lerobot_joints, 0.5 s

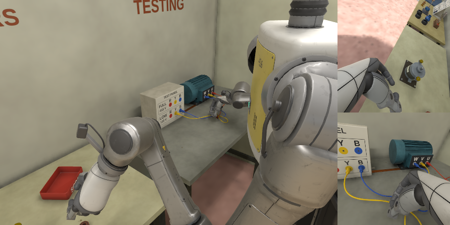R joints -46 33 22 115 23 -37 70, 241 -655 35, 42 19 -89, 41 -91 0, 0, tips 19 45 123, 19 56 125, 7 47 71, -11 45 62. L joints 14 2 -23 133 -20 -115 133, 542 185 225, 72 -39 -57, 1 -82 58, 9, tips 17 -33 122, 18 -69 123, 7 -47 80, -11 -44 71. Torso joints 693. Base. Camera 216 548 649, 20 -87 -45, -98 -20 -4
{"right_j1.pos": -46.4, "right_j2.pos": 32.9, "right_j3.pos": 21.7, "right_j4.pos": 114.9, "right_j5.pos": 23.1, "right_j6.pos": -37.1, "right_j7.pos": 70.4, "right_grip.pos": 0, "right_thumb_x.pos": 18.6, "right_thumb_y.pos": 45.0, "right_thumb_z.pos": 123.4, "right_index_x.pos": 19.5, "right_index_y.pos": 55.7, "right_index_z.pos": 124.7, "right_middle_x.pos": 7.0, "right_middle_y.pos": 47.1, "right_middle_z.pos": 70.6, "right_ring_x.pos": -11.0, "right_ring_y.pos": 44.8, "right_ring_z.pos": 62.3, "left_j1.pos": 13.6, "left_j2.pos": 2.0, "left_j3.pos": -22.8, "left_j4.pos": 132.9, "left_j5.pos": -19.7, "left_j6.pos": -115.2, "left_j7.pos": 133.3, "left_grip.pos": 9, "left_thumb_x.pos": 16.7, "left_thumb_y.pos": -32.7, "left_thumb_z.pos": 122.2, "left_index_x.pos": 18.3, "left_index_y.pos": -69.1, "left_index_z.pos": 123.4, "left_middle_x.pos": 7.1, "left_middle_y.pos": -47.3, "left_middle_z.pos": 79.8, "left_ring_x.pos": -11.2, "left_ring_y.pos": -43.8, "left_ring_z.pos": 71.0, "t1.pos": 693.3, "forward.pos": 0.0, "left.pos": 0.0, "turn_left.pos": 0.0}

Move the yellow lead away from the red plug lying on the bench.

{"right_j1.pos": -43.4, "right_j2.pos": 36.2, "right_j3.pos": 23.0, "right_j4.pos": 114.9, "right_j5.pos": 24.4, "right_j6.pos": -41.6, "right_j7.pos": 72.6, "right_grip.pos": 0, "right_thumb_x.pos": 20.8, "right_thumb_y.pos": 60.0, "right_thumb_z.pos": 116.3, "right_index_x.pos": 22.4, "right_index_y.pos": 42.4, "right_index_z.pos": 116.8, "right_middle_x.pos": 7.0, "right_middle_y.pos": 48.1, "right_middle_z.pos": 67.6, "right_ring_x.pos": -11.0, "right_ring_y.pos": 46.4, "right_ring_z.pos": 60.1, "left_j1.pos": 13.7, "left_j2.pos": 2.0, "left_j3.pos": -22.8, "left_j4.pos": 132.8, "left_j5.pos": -19.7, "left_j6.pos": -115.2, "left_j7.pos": 133.4, "left_grip.pos": 9, "left_thumb_x.pos": 16.6, "left_thumb_y.pos": -32.9, "left_thumb_z.pos": 122.1, "left_index_x.pos": 17.7, "left_index_y.pos": -68.9, "left_index_z.pos": 123.2, "left_middle_x.pos": 7.1, "left_middle_y.pos": -47.7, "left_middle_z.pos": 79.4, "left_ring_x.pos": -11.2, "left_ring_y.pos": -43.7, "left_ring_z.pos": 71.1, "t1.pos": 693.3, "forward.pos": 0.0, "left.pos": 0.0, "turn_left.pos": 0.0}
